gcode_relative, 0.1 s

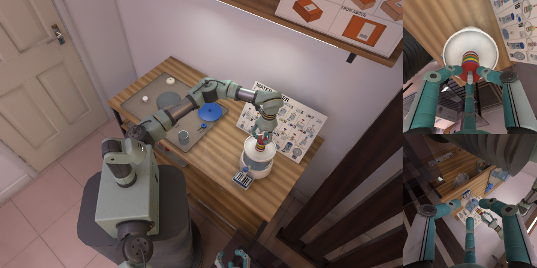R 355 -250 298, -1 77 -64, -1 64 77, 40, tips 0 -28 147, 24 14 147, -24 14 147. L 593 263 255, 0 -6 -100, 72 70 -4, 32, tips 0 23 147, 21 -12 147, -20 -12 147. Base. Camera 254 -420 1268, 4 59 -81, 100 -9 -2

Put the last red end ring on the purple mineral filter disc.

T2 G91 G1 X-0.8 Y0.3 Z-0.7 A0.0 B0.0 C0.0 S16.6
